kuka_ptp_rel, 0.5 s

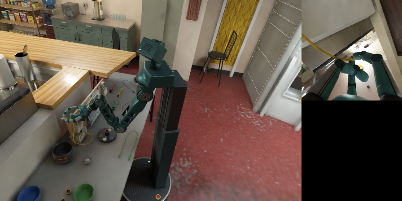R joints 9 22 137 1 -110 -42, 583 -9 418, 94 31 -15, -3 51 86, 20, tips 0 28 103, 11 6 147, -12 7 148. Torso joints 704. Base. Camera 322 937 1269, -23 -76 -61, -97 23 8

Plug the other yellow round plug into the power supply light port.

PTP_REL {A1 15.08, A2 -8.07, A3 2.27, A4 3.27, A5 7.43, A6 1.33}
GRIP(4.5)
